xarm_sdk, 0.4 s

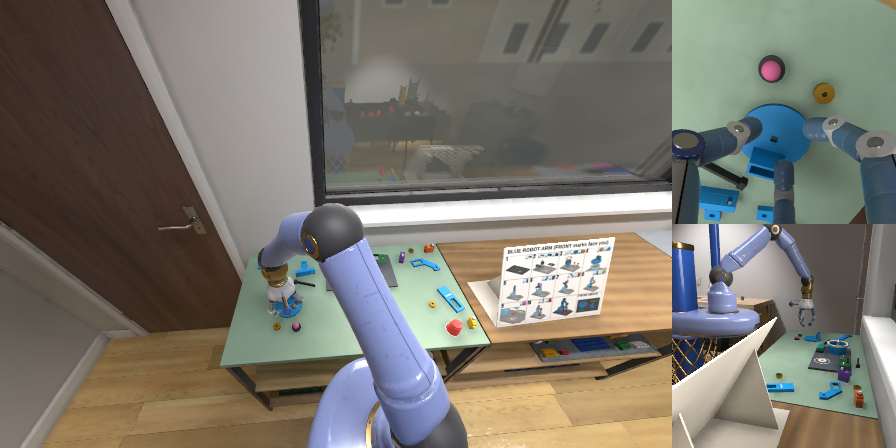R 432 289 894, -1 0 -100, 17 99 0, 38, tips 0 -29 147, 23 13 146, -23 13 146. Base. Camera 24 145 1624, 75 -6 -66, -8 -100 0
arm.set_servo_cartesian([432.3, 289.3, 893.7, 180.0, -0.3, 170.3])
arm.set_gripper_position(230)
arm.move_thumb(0.0, -28.7, 146.7)
arm.move_index(23.3, 13.0, 146.5)
arm.move_middle(-22.7, 13.2, 146.4)
base.move(0.0, 0.0, 0.0)

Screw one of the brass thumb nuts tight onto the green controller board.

arm.set_servo_cartesian([396.9, 328.1, 874.9, 179.6, -0.5, 179.8])
arm.set_gripper_position(200)
arm.move_thumb(0.0, -27.4, 146.5)
arm.move_index(22.1, 13.3, 146.2)
arm.move_middle(-22.6, 12.6, 146.1)
base.move(0.0, 0.1, 0.0)
